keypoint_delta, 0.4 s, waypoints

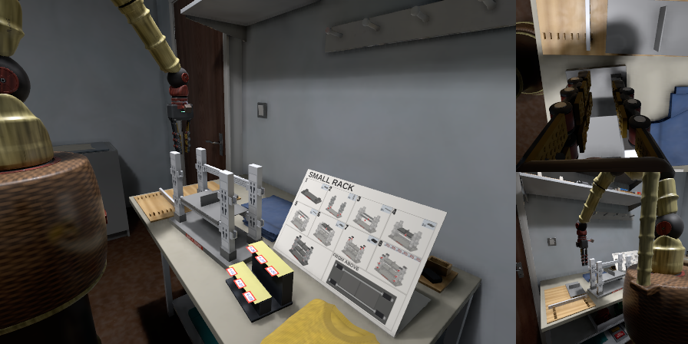R -311 222 1069, 0 100 -1, 77 0 63, 24. Base. Camera 514, 0 29 96, 100 -1 0

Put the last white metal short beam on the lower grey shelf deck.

R433614567500500504501500502 B500500500
